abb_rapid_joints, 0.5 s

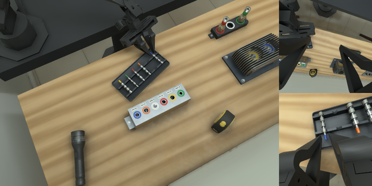R joints 64 25 102 -54 36 -96, 369 -54 22, 62 18 -76, 33 -94 4, 17. L joints 63 28 49 -1 103 62, 287 43 208, 1 2 -100, 0 100 2, 66. Camera 731 -288 747, -30 16 -94, 46 89 1
T_ROB_R: MoveAbsJ [64.2,24.9,102.0,-53.7,36.3,-95.7], vmax, fine, tool0;
T_ROB_R: g_MoveTo 16.7;
T_ROB_L: MoveAbsJ [62.5,28.0,49.5,-1.2,103.5,62.1], vmax, fine, tool0;
T_ROB_L: g_MoveTo 66.0;

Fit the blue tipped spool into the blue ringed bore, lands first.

T_ROB_R: MoveAbsJ [64.2,24.9,102.9,-53.6,35.6,-95.8], vmax, fine, tool0;
T_ROB_R: g_MoveTo 16.6;
